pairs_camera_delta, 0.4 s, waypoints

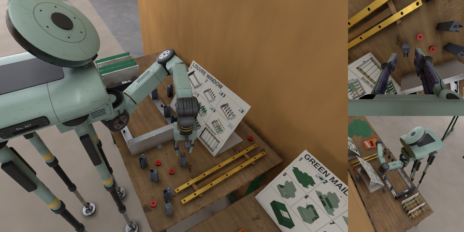R 41 140 889, -1 69 72, -100 5 -6, 42. Base. Camera 871, 0 -69 -72

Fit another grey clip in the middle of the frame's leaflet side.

position x=+0 y=+15 z=+12 rotation rx=-0.1 ry=-0.5 rz=-1.1 grip=+1 | base forward=+0 left=+0 turn_left=+0.0
